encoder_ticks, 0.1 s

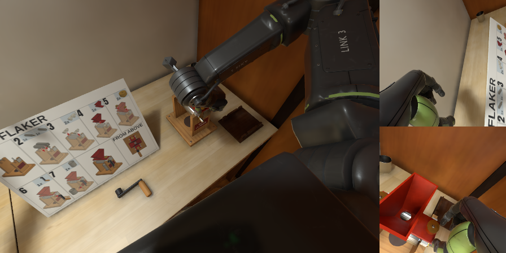R joints 111 43 -124 132 -108 101 -8, 381 -257 987, 18 2 -98, 14 -99 1, 16, tips 15 25 124, 15 69 125, 7 44 74, -10 40 66, -21 39 59. L joints 100 54 -86 78 104 -68 -19, 577 282 1131, 1 1 -100, -74 68 0, 25, tips 15 -19 125, 15 -74 125, 7 -43 74, -10 -41 66, -21 -39 60. Torso joints 462. Base. Head -29 56. Camera 85 -34 1419, 49 -27 -83, -49 -87 0
3315,2537,635,3555,824,3193,1962,16,15,25,124,15,69,125,7,44,74,-10,40,66,-21,39,59,3189,2662,1073,2940,3232,1277,1837,25,15,-19,125,15,-74,125,7,-43,74,-10,-41,66,-21,-39,60,462,0,0,2048,1717,2686

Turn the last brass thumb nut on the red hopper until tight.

3321,2564,626,3528,805,3181,1912,16,15,25,124,15,68,125,7,44,74,-10,40,66,-21,39,59,3187,2658,1073,2933,3233,1277,1834,24,15,-19,125,15,-74,125,6,-44,74,-10,-41,65,-21,-39,59,462,0,0,2048,1718,2686
